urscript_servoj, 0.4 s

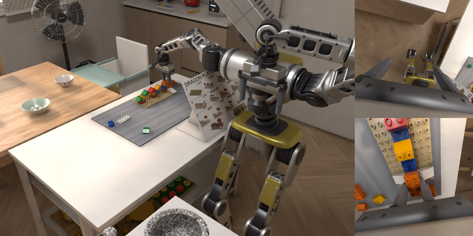R joints 90 129 -129 45 -69 64 -87, -178 -725 73, -14 0 -99, 0 -100 0, 31. L joints 144 42 -103 112 135 -98 69, 308 147 446, 0 0 -100, 0 -100 0, 110. Torso joints 409. Base. Camera 1106 565 924, -62 -59 -52, -68 73 -1
servoj([1.5769, 2.2532, -2.2557, 0.7850, -1.2116, 1.1087, -1.5211]) # right
rq_move(184) # right
servoj([2.5083, 0.7274, -1.7947, 1.9509, 2.3621, -1.7104, 1.2004]) # left
rq_move(0) # left
set_torso([0.409])
set_base([0.000, 0.000, 0.0000])

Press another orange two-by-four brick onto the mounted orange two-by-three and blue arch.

servoj([1.6351, 2.2370, -2.3016, 0.7421, -1.2173, 1.1010, -1.5330]) # right
rq_move(255) # right
servoj([2.5098, 0.7193, -1.7931, 1.9485, 2.3650, -1.7096, 1.2050]) # left
